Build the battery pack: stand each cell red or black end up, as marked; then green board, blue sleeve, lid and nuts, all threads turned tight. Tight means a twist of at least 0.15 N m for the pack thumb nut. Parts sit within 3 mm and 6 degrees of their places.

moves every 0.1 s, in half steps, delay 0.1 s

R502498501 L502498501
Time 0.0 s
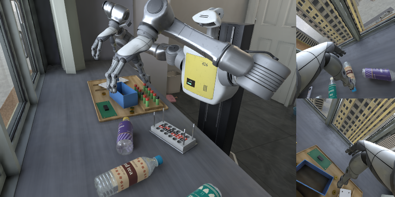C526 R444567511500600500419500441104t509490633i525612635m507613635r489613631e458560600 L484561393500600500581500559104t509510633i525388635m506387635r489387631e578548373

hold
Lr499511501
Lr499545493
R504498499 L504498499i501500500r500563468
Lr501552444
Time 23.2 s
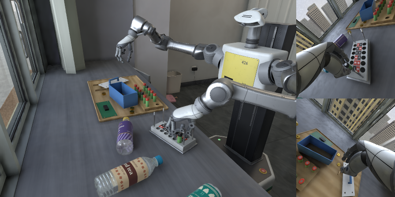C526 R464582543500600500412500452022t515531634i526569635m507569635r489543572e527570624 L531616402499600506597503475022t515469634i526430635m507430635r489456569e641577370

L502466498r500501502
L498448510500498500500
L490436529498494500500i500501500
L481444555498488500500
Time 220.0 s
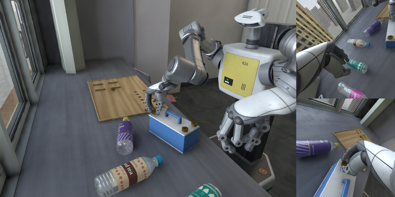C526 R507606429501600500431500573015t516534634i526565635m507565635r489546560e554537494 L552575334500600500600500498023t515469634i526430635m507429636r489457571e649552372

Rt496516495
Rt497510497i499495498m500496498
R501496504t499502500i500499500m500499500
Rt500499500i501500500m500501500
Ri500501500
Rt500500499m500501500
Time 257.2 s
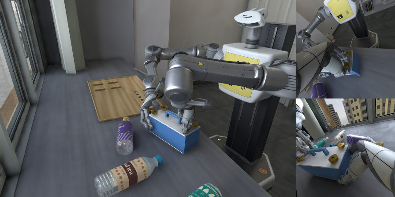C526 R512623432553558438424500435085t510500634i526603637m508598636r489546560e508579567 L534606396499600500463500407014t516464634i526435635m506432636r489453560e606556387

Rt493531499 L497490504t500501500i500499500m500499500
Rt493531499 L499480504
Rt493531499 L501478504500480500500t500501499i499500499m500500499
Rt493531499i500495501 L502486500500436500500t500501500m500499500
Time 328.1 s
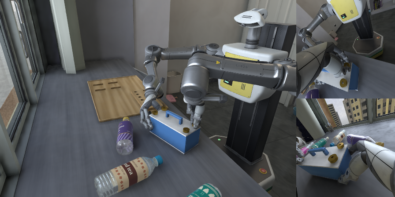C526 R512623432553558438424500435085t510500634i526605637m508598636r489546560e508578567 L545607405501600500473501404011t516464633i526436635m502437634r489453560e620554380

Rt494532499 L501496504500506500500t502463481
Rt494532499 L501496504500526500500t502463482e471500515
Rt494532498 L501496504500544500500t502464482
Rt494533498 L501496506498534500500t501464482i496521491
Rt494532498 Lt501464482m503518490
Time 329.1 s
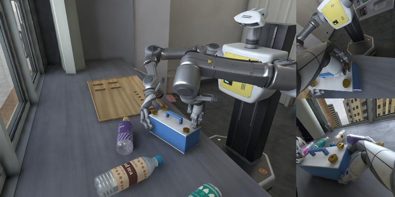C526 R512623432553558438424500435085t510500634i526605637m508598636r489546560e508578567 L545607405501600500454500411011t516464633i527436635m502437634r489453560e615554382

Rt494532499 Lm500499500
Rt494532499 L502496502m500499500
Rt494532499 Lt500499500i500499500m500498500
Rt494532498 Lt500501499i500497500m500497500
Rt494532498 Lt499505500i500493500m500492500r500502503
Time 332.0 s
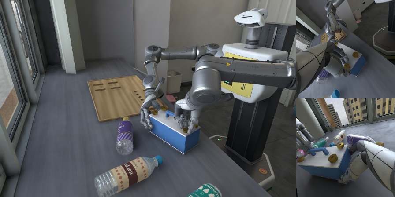C526 R512623432553557438424500435085t510501634i526605637m508598636r489546560e508578567 L535606396500600500529500404028t515471635i526427635m507428636r489456571e625551378

Rt493532499
Rt493532499
Rt493532498 L500500500
Rt493532498 L498500500
Rt493532498
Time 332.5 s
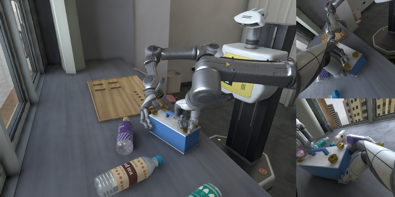C526 R512623432553557438424500435085t510501634i526605637m508598636r489546560e508578567 L535606396500600500529500404028t515471635i526427635m507428636r489456571e625551379

Rt493532498
Rt493532498 L502498502
Rt493532498
Rt493532499 Lt500497500i500501501m500502500
Rt493532499 Lt501494500i500504501m500506500
Rt493532498 Li500505500
Rt493532498 Lt501495500i500507500m500506500
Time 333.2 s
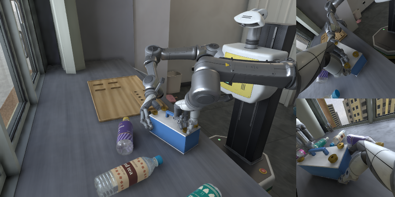C526 R512623432553557438424500435085t510501634i526605637m508598636r489546560e508578567 L535606396500600500529500404023t515469635i526428636m507430636r489456571e625551379

Rt493532498 Lt500500499i500507499m500501499
Rt493532498 Li500507499
Rt493532498 Lt501496499i499502499m500503499
Rt493532498 Lt502480495i498507498m500510497r500500498
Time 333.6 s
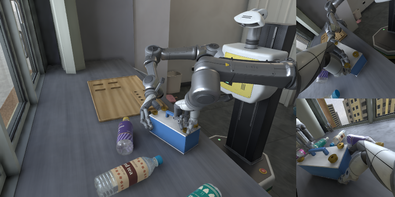C526 R512623432553557438424500435085t510501634i526605637m508598636r489546560e508578567 L535606396500600500529500404018t515468634i526436636m507432635r489456571e625551379

Rt493532498 Lt504468489i497513495m499516494r500500497
Rt493532499 Lt504467487i497515494m499516493r500500497
Rt493532499 L502498502500508500500t504468487i497516494m499517492r500500497
Rt493532498 L502498502500544500500t504468486r500500497
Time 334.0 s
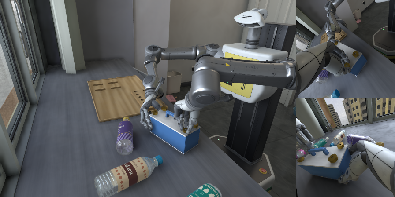C526 R512623432553557438424500435085t510501634i526605637m508598636r489546560e508578567 L535606396500600500529500404014t516465634i526436635m506434636r489456568e625551379

Rt493532498 L502498502500576500500t504467486r500500497
Rt493532498 L499498504500560500500t504463483i497518492m500519490r500500497
Rt493532498 L499498506500526500500t505460480i496520491m500521489r500499497
Rt493532499 Lt505459479m499523488r500499497
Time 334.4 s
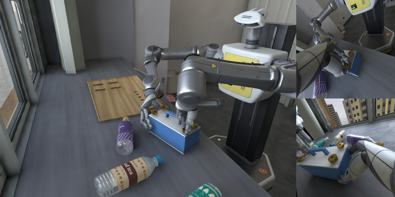C526 R512623432553557438424500435085t510501634i526605637m508598636r489546560e508579567 L535607396499600501490500400012t516464634i525439634m508433636r489456564e614555383

Rt493532499m500480498 Lt505459479i497516493r500499497
Rt493532498 Lt505459479r500499498
Rt492532498 Lt505460479i499511495m493524487
Rt492532498 L495496507498514500500t505460480i498508497m493525487r500498499
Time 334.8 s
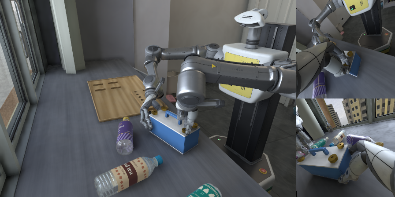C526 R512623432553558437423500436085t510501634i526605637m508598636r489546560e508579568 L536607395500600500489500401007t516463634i525445633m512433636r489455561e614555383

Rt492532498 L495496507498538500500t505460479i498507497e451502529
Rt492532498 L492496509500542502500t505462480i498509495m496523489
Rt492532498 Lt505463480
Rt492532498 L494496511500506500500t505463480
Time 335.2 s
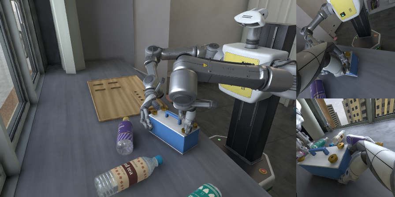C526 R512623432552558437423500436085t510501634i526605637m508598636r489546560e508579568 L536607395500600500468500405002t517460633i523451629m505432636r489453560e609556386

Rt492532498 L493496513t505464480i499502499
Rt492532498 L493496513t505464480
Rt492532498 L493496513500512502500t505464480
Rt492532498 L493496513500532502500t504464481
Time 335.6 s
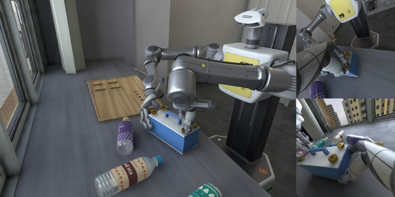C526 R512623432552558437423500436085t510501634i526605637m508598636r489546560e508579568 L536607395500600500467500406001t517459633i523453629m504432636r489453560e608556386

Rt492532498 L493496513500534502500t504464481
Rt492532498 L493496515500520500500t504465481
Rt492532498 Lt504465481
Rt492532498i501495501 Lt504466481
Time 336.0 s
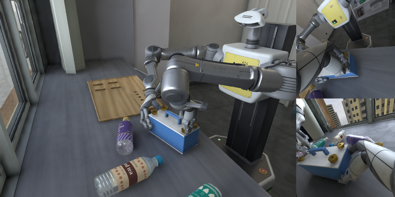C526 R511623433552558437423500436085t510500634i526605637m508598636r489546560e508579568 L536607394500600501450501413000t517458632i523452629m503432636r489453560e604557389

Rt492532498 Lt504466481
Rt492532498 Lt502481492i500502499m502512495
Rt492532498 L495494517t500500501i500500499m500501500
Rt492532498 L495492517t500501500i500499500m499500500
Rt492532498 L493490515m499499500
Rt492532498 L493488513t501497499i500498501m500498500
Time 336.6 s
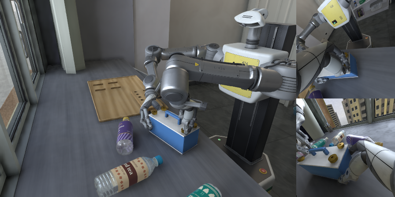C526 R511623433552558437423500436085t510501634i526605637m508598636r489546560e508579568 L536606395501600500450501413005t516464634i523452629m503432636r489453560e604557389

Rt492532498 L495486513500502502500t501497499i500498501m500498500
Rt492532498 L496488511500476502500t500500498i501494501m500495499e511492496
Rt491532498 L498494508498432502500t499506499i502484504m502493499r500502505e549486471
Rt491531498m499479497 L504496501500402502500t499509501i502483505m503495500e583484451
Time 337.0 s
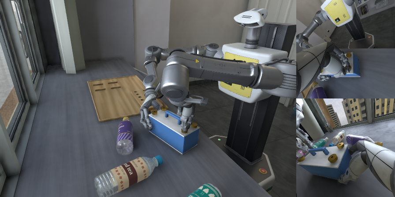C526 R511623433552557437423500436085t510501634i526605637m508599636r489546560e508579568 L534604396500600499470499405013t516465632i524444631m503427635r489454561e608554387

Rt491531498 L508496500502390502500i501486504m503499500r500501506
Rt491531498 L506502499502412502500t499503501i501492502m501501500r500501506e583484463
Rt491532498 L504510503502456502500i501495501m501500500
Rt491531498 L500510502m501501500r500501504
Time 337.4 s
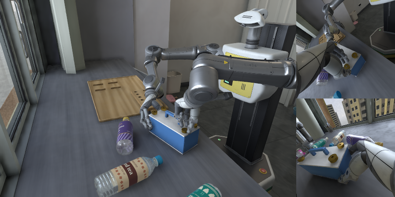C526 R512623433552558437423500436085t510501634i526605637m508599636r489546560e508579568 L535605396500600499527499404028t515472634i525429635m506426635r489455569e623551379

Rt491531498 L502506502502498500500r500501502
Rt491531498 L502502502
Rt491531498
Rt491531498
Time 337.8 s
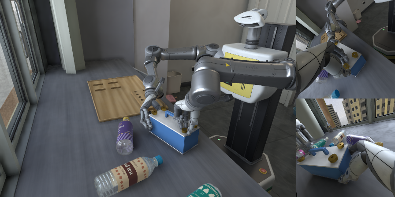C526 R512623432553557437423500436085t510501634i526605637m508599636r489546560e508579568 L535607396500600500529500404028t515472634i526428635m507427635r489457571e625551379

Rt491531498 L500496502
Rt491531498 L496496499
Rt491531498 L494498499
Rt491531498
Rt491531498
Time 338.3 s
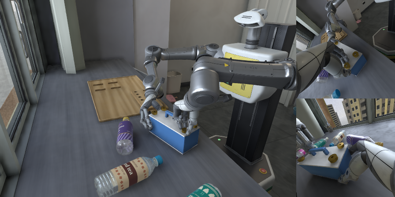C526 R512623432553557437423500436085t510501634i526605637m508599636r489546560e508579568 L534606396500600500529500404028t515472634i526428635m507427635r489457571e624552379

Rt491531498
Rt491531498
Rt491531498 Lt500497500i500503500m500503500
Rt491531498 Lt501496500i500505500m500505500
Rt491531498 Lt501496500m500505500
Rt491531498 Lt501496500i500505500m500505500
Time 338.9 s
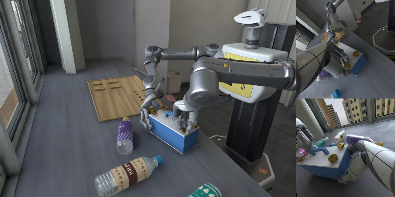C526 R512623432553557437423500436085t510501634i526605637m508599636r489546560e508579568 L534607396500600500529500404023t515470634i526430635m507430635r489457571e624552379

Rt491531498 Li500505500m500501500
Rt491531498 Lt500499500i500505500
Rt491531498 Lt500494498i499503499m500504498
Rt491531498 Lt502482495i498508497m499510496r500500497
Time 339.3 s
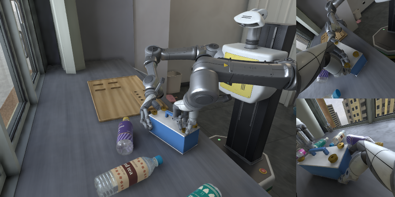C526 R512623432553557437423500436085t510501634i526605637m508599636r489546560e508579568 L534606396500600500529500404018t516467634i526435636m507432636r489457571e624552379

Rt491531498 Lt502477492i498510496m499513495
Rt490531498 Lt502478492r500500497
Rt490531498 L502496502500518500500t502478492i498512496m500512495r500500497
Rt490531498 L502496502500552500500t502478492m500512495r500500497
